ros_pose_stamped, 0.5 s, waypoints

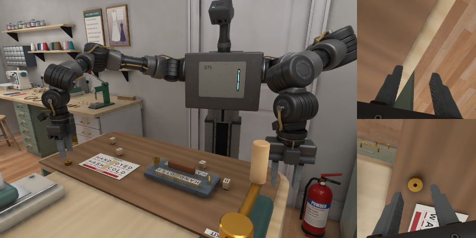R 562 -544 66, 0 -1 -100, -97 -23 0, 40. L 624 216 88, 0 0 -100, 0 100 0, 40. Base. Camera 1186 86 433, -92 -26 -30, -27 96 -2
right_pose: {position: {x: 0.5621, y: -0.5438, z: 0.0659}, orientation: {x: 0.784, y: -0.620, z: 0.001, w: 0.003}}
right_gripper: {position: 0.0402}
left_pose: {position: {x: 0.6235, y: 0.2162, z: 0.0876}, orientation: {x: 0.002, y: 1.000, z: 0.001, w: 0.000}}
left_gripper: {position: 0.0405}
base: {forward: 0.0000, left: 0.0000, turn_left: 0.000}

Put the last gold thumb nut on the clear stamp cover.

right_pose: {position: {x: 0.5645, y: -0.5436, z: 0.0244}, orientation: {x: 0.854, y: -0.520, z: 0.000, w: 0.002}}
left_pose: {position: {x: 0.6237, y: 0.2163, z: 0.0878}, orientation: {x: 0.003, y: 1.000, z: 0.001, w: 0.001}}
